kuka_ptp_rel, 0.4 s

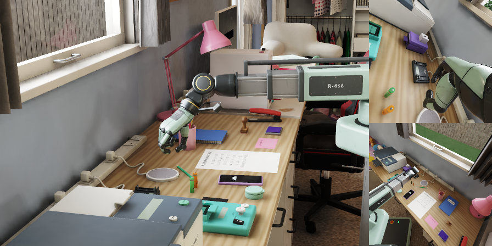R joints 35 88 72 72 28 -56 -57, 617 -306 865, 9 -12 -99, 98 18 7, 10, tips 18 29 107, 18 65 107, 6 43 74, -10 40 66. Torso joints 568. Camera 1379 1133 1423, -47 -84 -27, -87 49 -2

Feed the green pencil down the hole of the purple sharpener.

PTP_REL {A1 6.50, A2 -3.32, A3 -13.7, A4 -13.8, A5 -0.76, A6 0.17, A7 6.60}
GRIP(10.2)
